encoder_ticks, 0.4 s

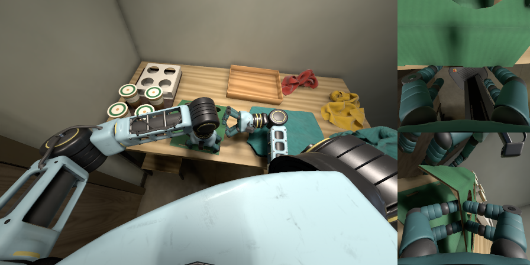R joints -16 2 33 115 91 -96 -46, 374 -218 922, 42 89 -18, 55 -9 83, 0, tips 19 -9 107, 19 6 104, -19 9 103, -19 -5 104. L joints 69 -3 -87 101 64 -95 158, 310 -122 909, 9 -6 -99, -54 -84 0, 77, tips 20 48 131, 19 -45 132, -19 -47 131, -19 48 131. Torso joints 705. Base. Camera 113 -26 1388, 46 -18 -87, -37 -93 0
1866,2075,2420,3356,3088,958,1527,0,19,-9,107,19,6,104,-19,9,103,-19,-5,104,2835,2015,1058,3196,2779,965,3849,77,20,48,131,19,-45,132,-19,-47,131,-19,48,131,705,0,0,2048

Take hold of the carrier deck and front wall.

1847,2072,2408,3368,3069,956,1501,0,19,-1,99,19,-3,96,-19,-3,96,-19,4,96,2812,2021,1014,3179,2662,1039,3863,78,22,48,131,19,-46,132,-19,-48,131,-19,48,131,705,0,0,2048
